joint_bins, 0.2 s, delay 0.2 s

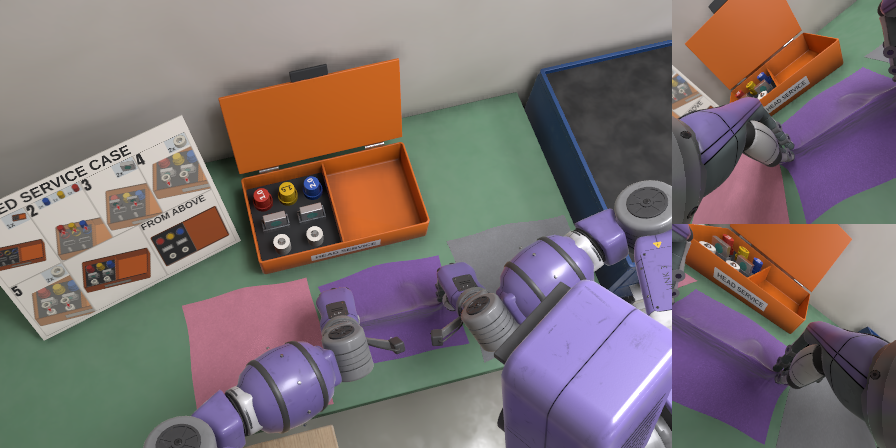R joints 96 32 -109 131 31 -94 115, 383 -61 54, 2 0 -100, 99 -17 2, 0, tips 15 39 125, 24 51 126, 7 51 126, -10 43 56. L joints 97 54 -108 130 28 -65 85, 417 132 54, 1 0 -100, -99 17 -1, 0, tips 15 -36 125, 22 -50 126, 4 -50 125, -13 -47 121. Torso joints 494. Base. Camera 69 255 1300, 39 -13 -91, -38 -93 -3

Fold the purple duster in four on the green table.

134 130 136 132 138 124 124 0 128 128 128 128 128 128 128 128 128 128 128 128 135 130 134 132 140 122 125 0 128 128 128 128 128 128 128 128 128 128 128 128 128 128 128 128
